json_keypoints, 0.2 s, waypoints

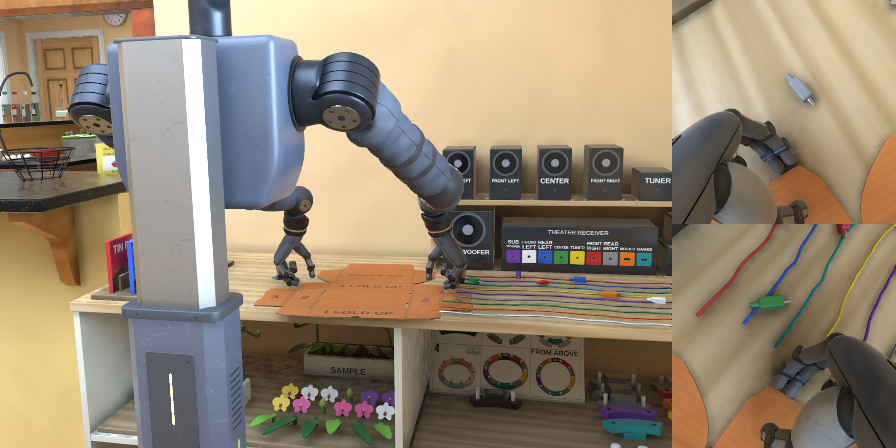R 671 -310 25, 16 44 -88, 16 -90 -42, 33, tips 15 23 124, 24 71 125, 6 71 125, -10 40 66, -21 39 59. L 646 43 25, 22 -42 -88, -2 -91 42, 33, tips 15 -22 124, 24 -71 125, 7 -70 125, -10 -40 66, -22 -39 59. Base. Camera -1089 -504 479, 95 25 -17, 25 -97 -3
{"right": {"points": [652.2, -362.9, 130.9, 667.1, -286.6, 35.8, 675.7, -333.7, 13.9], "thumb": [15.0, 23.1, 123.9], "index": [23.6, 70.6, 125.1], "middle": [6.3, 70.9, 125.4], "ring": [-9.9, 39.9, 66.5], "little": [-21.0, 39.0, 59.4]}, "left": {"points": [618.9, 93.1, 130.5, 645.0, 19.0, 36.0, 646.3, 67.5, 13.5], "thumb": [15.1, -22.1, 124.0], "index": [23.8, -70.7, 125.1], "middle": [6.6, -70.5, 125.4], "ring": [-10.1, -39.9, 66.5], "little": [-21.5, -39.0, 59.4]}, "base": [0.0, 0.0, 0.000]}

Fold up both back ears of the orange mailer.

{"right": {"points": [651.4, -354.1, 128.3, 665.4, -275.4, 34.6, 674.3, -325.0, 10.8], "thumb": [15.2, 22.8, 124.0], "index": [23.6, 70.9, 124.8], "middle": [6.1, 76.3, 127.7], "ring": [-10.0, 39.9, 66.7], "little": [-20.6, 39.0, 59.2]}, "left": {"points": [619.5, 83.6, 130.0, 645.4, 7.5, 36.6, 646.6, 58.1, 12.6], "thumb": [15.3, -22.0, 124.0], "index": [23.8, -70.9, 124.8], "middle": [6.5, -76.0, 127.6], "ring": [-10.1, -40.0, 66.8], "little": [-20.4, -39.1, 59.3]}}
